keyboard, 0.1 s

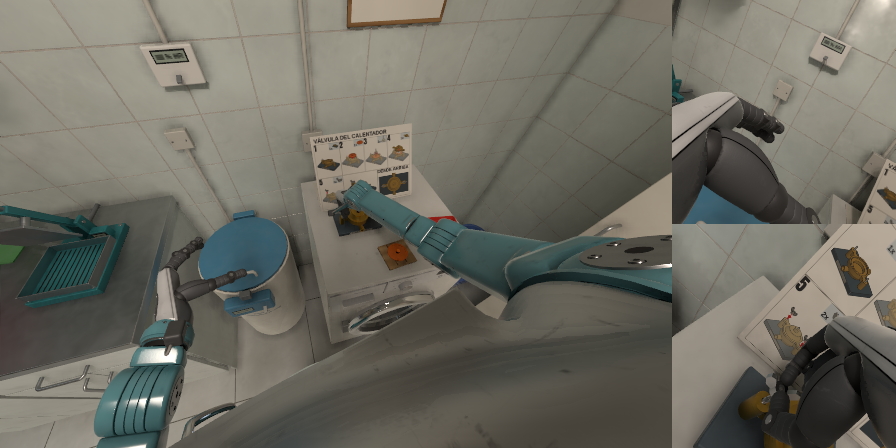R 23 640 562, -1 100 4, -26 -4 96, 2, tips 17 34 106, 18 58 108, 7 45 63. L -234 390 222, 46 33 83, 85 12 -51, 96, tips 15 12 123, 21 -106 124, 4 -106 125. Base. Camera 724, 0 78 62, 100 0 0

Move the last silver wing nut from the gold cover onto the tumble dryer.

R> a8 f6 s7 x2
